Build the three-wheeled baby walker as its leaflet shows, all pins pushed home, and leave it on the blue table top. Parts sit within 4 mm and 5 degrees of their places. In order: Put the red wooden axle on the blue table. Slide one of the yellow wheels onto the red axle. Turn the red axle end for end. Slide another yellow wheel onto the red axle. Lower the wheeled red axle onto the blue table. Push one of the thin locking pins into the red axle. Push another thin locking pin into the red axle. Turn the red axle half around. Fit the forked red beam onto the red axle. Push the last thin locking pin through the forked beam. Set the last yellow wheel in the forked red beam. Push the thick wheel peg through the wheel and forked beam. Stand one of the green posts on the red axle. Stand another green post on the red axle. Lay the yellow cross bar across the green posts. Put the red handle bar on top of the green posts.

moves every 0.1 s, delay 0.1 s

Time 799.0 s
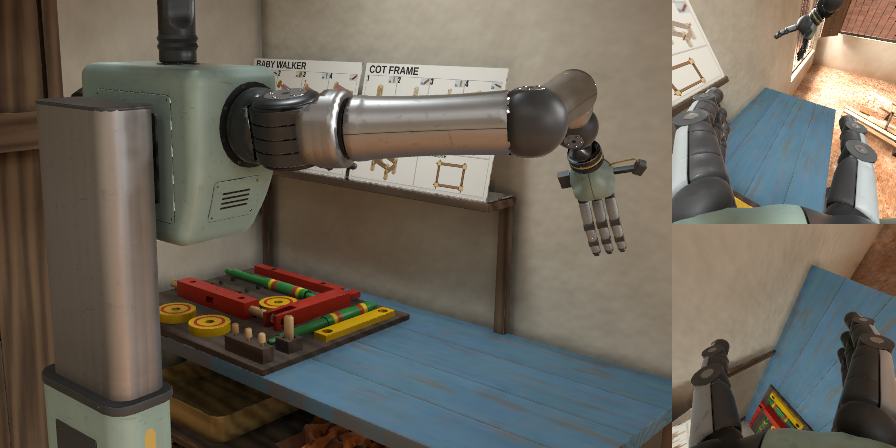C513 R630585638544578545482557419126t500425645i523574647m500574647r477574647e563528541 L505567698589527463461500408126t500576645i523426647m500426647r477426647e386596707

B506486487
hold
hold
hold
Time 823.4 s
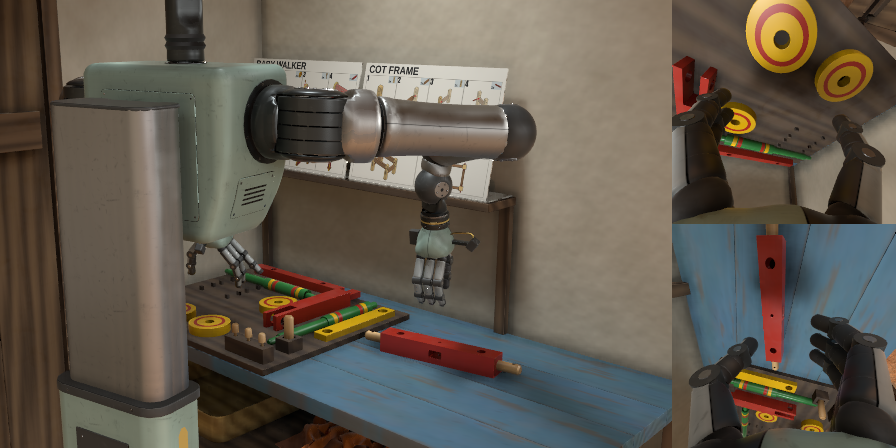C513 R555636684508599510452513413061t500460645i523538646m500538646r477538646e571541608 L426644749501596527404494526116t500568645i523434647m500434646r477398629e362539721

R499535532494506505500 L468506507505482499500e485505493
R501534526496504503500 L469508506505482499500e487505494
R502531518497503502500 L471509505505482498500
R502524508 L473510504506482498500
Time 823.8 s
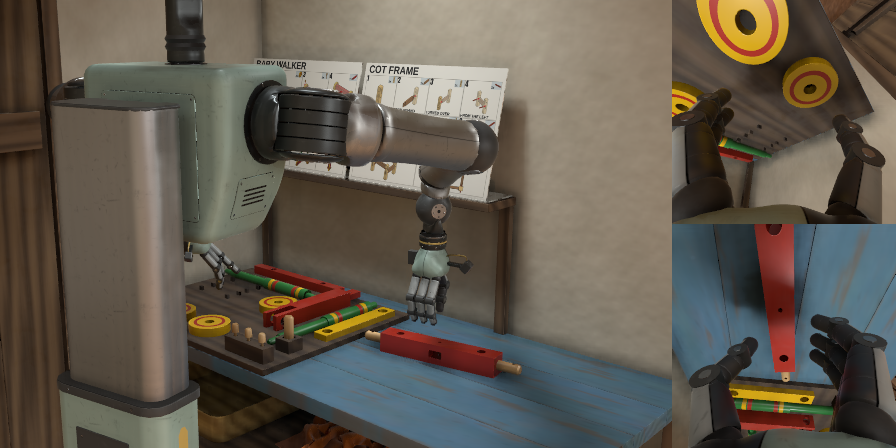C513 R554652697502600501445502416061t500460645i523538646m500538646r477538646e559550627 L412648753494594533400495498116t500568645i523434647m500434646r477398629e355540718

R501516501 L475511504506483498500
R502508498 L479515504505487499500
R501502498 L485518505504491499500
L492519504502495499500
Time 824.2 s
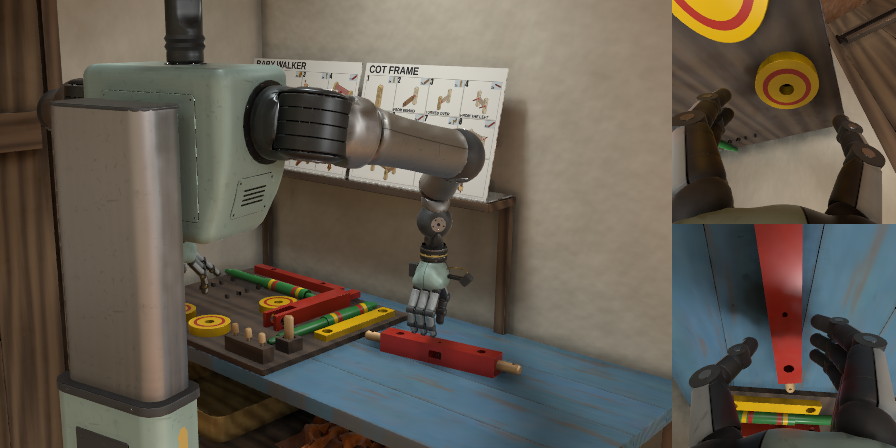C513 R555658699501600500444501417061t500460645i523538646m500538646r477538646e554555632 L401654756489592538403498476116t500568645i523434647m500434646r477398629e350543716

L497516503
L500508502500500500500
hold
hold
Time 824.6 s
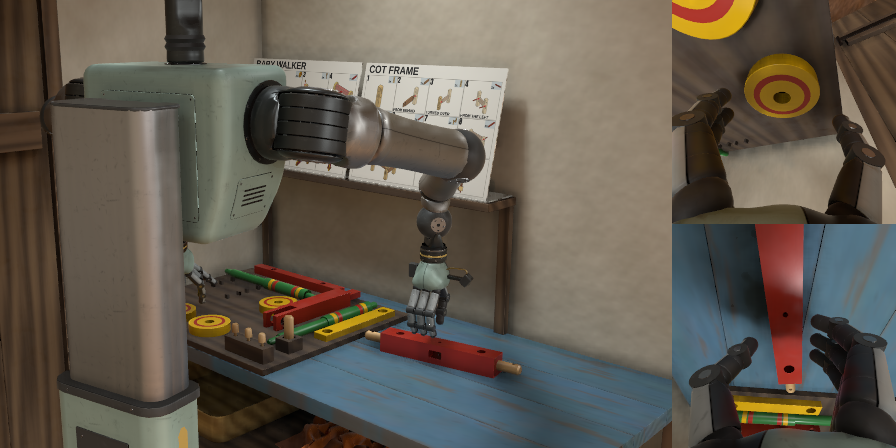C513 R555658699501600501444501417061t500460645i523538646m500538646r477538646e554555631 L400660758488591539404499472116t500568645i523434647m500434646r477398629e351546716

L500498498
hold
L500499499
L501499499
R501500498
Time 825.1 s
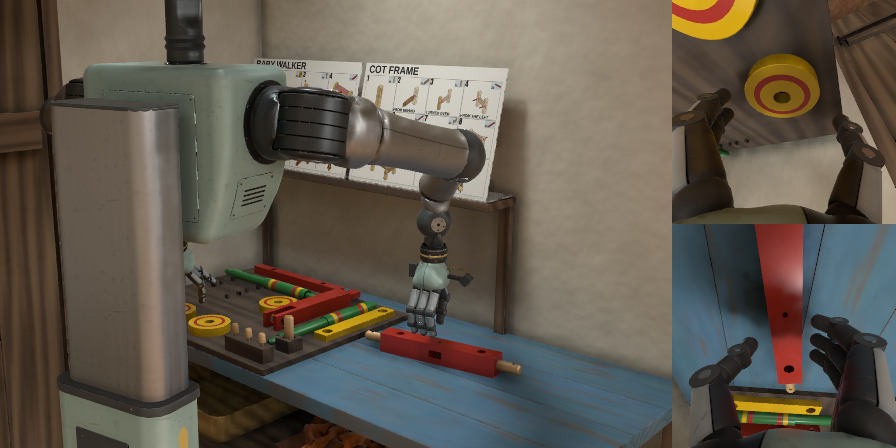C513 R555658699501600501444501417061t500460645i523538646m500538646r477538646e555555631 L400660757488591539404499473116t500568645i523434647m500434646r477398629e351546716

L501499499
hold
hold
hold
R501505496 L500506500
